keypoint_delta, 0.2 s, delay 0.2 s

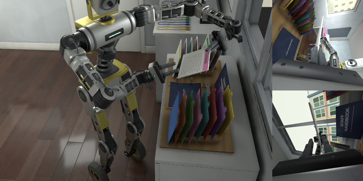R 150 822 1216, 91 -40 -12, 39 91 -10, 30. L 317 751 1245, -74 27 -62, -42 -90 10, 3. Base. Camera 1894, -3 62 78, 100 5 0

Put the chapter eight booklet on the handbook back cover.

R500500500 L500503495500502500495494501 B500500500
